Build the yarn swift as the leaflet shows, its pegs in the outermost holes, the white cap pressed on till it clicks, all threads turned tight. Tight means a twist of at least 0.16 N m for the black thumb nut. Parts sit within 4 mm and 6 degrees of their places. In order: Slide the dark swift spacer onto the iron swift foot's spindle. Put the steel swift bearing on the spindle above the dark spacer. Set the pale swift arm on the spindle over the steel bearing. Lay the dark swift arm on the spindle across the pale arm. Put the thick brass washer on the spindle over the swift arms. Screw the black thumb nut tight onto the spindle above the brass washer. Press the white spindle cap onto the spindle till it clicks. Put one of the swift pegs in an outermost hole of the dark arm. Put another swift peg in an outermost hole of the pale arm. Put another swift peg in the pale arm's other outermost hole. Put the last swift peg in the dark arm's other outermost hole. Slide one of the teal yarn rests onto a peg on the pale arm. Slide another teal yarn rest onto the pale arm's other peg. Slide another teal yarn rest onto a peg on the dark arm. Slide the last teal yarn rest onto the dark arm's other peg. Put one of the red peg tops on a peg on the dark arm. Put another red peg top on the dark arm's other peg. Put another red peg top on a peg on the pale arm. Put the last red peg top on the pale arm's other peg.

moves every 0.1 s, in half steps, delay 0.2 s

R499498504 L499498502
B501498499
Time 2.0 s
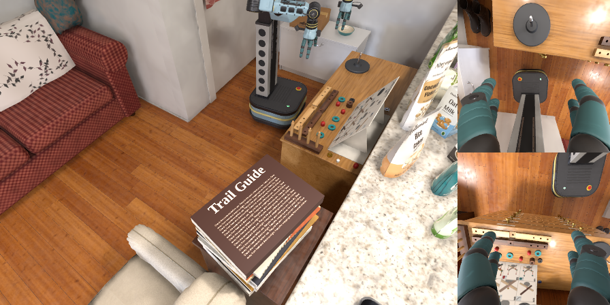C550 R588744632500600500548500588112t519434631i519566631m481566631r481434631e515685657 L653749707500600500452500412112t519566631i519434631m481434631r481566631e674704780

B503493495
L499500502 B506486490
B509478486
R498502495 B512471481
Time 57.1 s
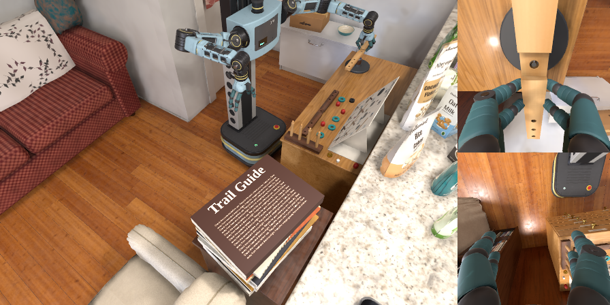C550 R492744533500600500570500572112t519434631i519566631m481566631r481434631e429685576 L696790701515597520420500560027t519522630i519478631m481479631r481522630e622727728

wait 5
L497500501
L499504502
L499508502
L498510499
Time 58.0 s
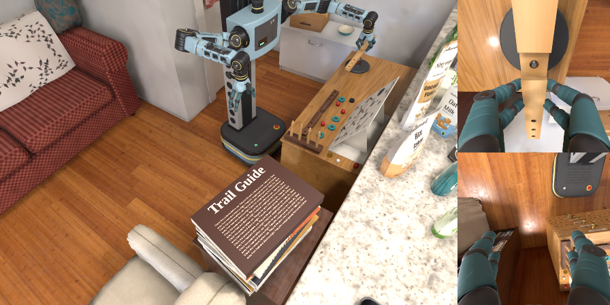C550 R492744533500600500570500572112t519434631i519566631m481566631r481434631e429685576 L696791701515597520420500560027t519522630i519478631m481479631r481522630e622727728

L498508499
L497506501
L497506501
L497506501
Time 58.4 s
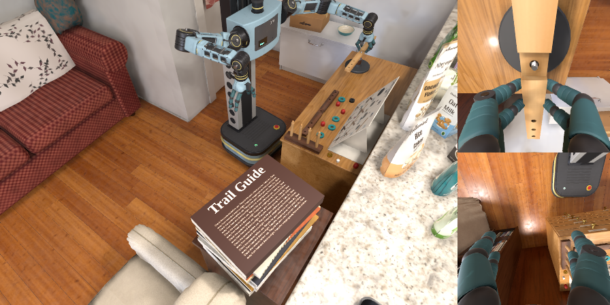C550 R492744533500600500570500572112t519434631i519566631m481566631r481434631e429685576 L696793701515597520420500560027t519522630i519478631m481479631r481522630e622728727

L497506501
L497508501
L498508499
L498510499
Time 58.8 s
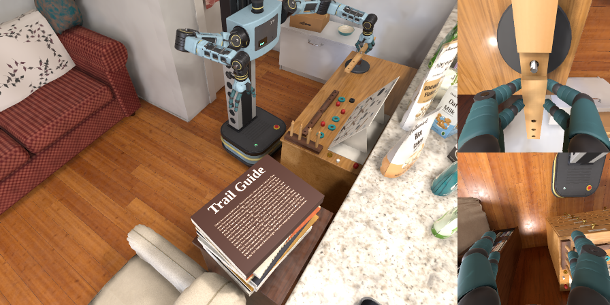C550 R492744533500600500570500572112t519434631i519566631m481566631r481434631e429685576 L696795701515597520420500560027t519522630i519478631m481479631r481522630e622728727

L498510499
L497510501
L497508501
L497508501
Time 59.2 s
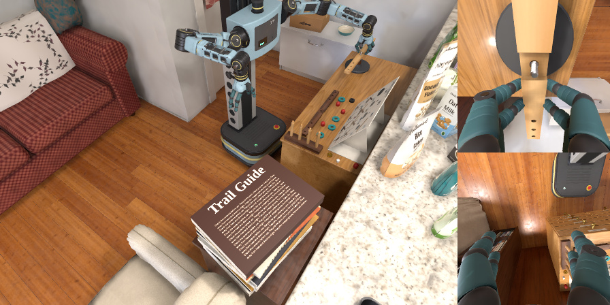C550 R492744533500600500570500572112t519434631i519566631m481566631r481434631e429685576 L696797701515597520420500560027t519522630i519478631m481479631r481522630e622729726

L498508499
L498510499
L498510499
L497510501
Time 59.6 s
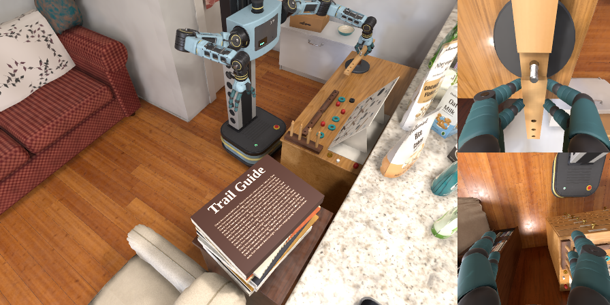C550 R492744533500600500570500572112t519434631i519566631m481566631r481434631e429685576 L696799701515597520420500560027t519522630i519478631m481479631r481522630e622730726

L497506501
hold
hold
hold
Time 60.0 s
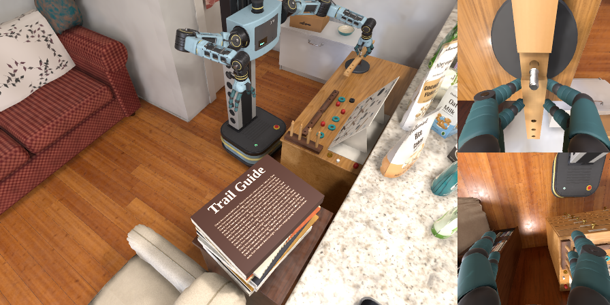C550 R492744533500600500570500572112t519434631i519566631m481566631r481434631e429685576 L696801701515597520420500560027t519522630i519478631m481479631r481522630e622731725

L498500499
hold
L497502501
L497504501
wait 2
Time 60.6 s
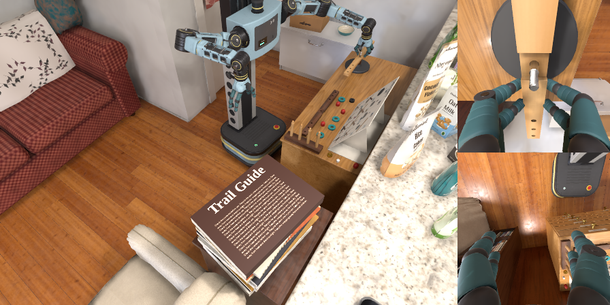C550 R492744533500600500570500572112t519434631i519566631m481566631r481434631e429685576 L696801701515597520420500560027t519522630i519478630m481479631r481522630e622731725

hold
hold
hold
L499498502500500500500
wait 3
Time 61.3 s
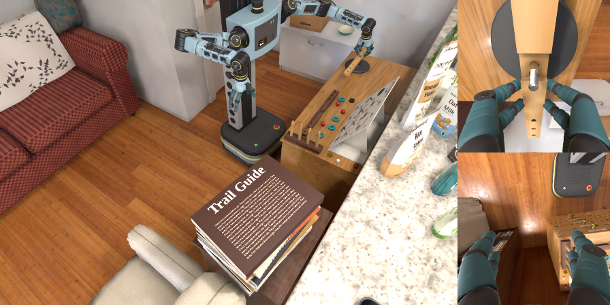C550 R492744533500600500570500572112t519434631i519566631m481566631r481434631e429685576 L696801701515597519420500560027t519522630i519478630m481479631r481522630e622731725

L497498501
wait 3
Lt500486496i500526489m500526488r500474489
Lt500496499i500508498m500508498r500492498
Lt500501500i500499500m500499500r500501500
Lt500503500i500497500m500497500r500503500
Lt500504500i500497500m500497500r500504500
hold
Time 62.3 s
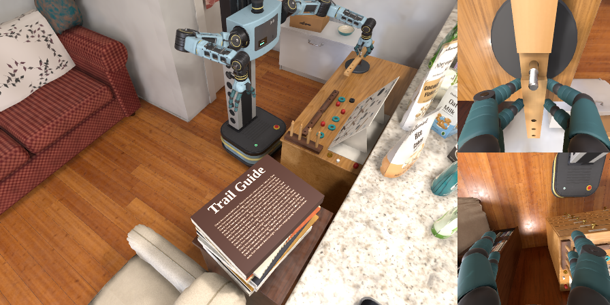C550 R492744533500600500570500572112t519434631i519566631m481566631r481434631e429685576 L696801701515597520420500560031t519524630i519476631m481477631r481524631e622731725

Lt500501500i500497500m500496500
Lt500501501i500497500r500502500
Lt500501501
Lt500502501i500498500
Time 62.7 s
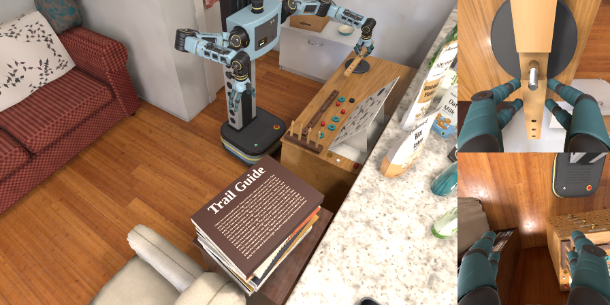C550 R492744533500600500570500572112t519434631i519566631m481566631r481434631e429685576 L696801701515597520420500560037t519527630i519473631m481473631r481527631e622731725

Lm500499500
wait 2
L498478499501500498500t500499500i500501500m500501500r500499500
L498456499t500495499i500507499m500507499r500493499
L494438494t500499500i500501500m500501500r500500501
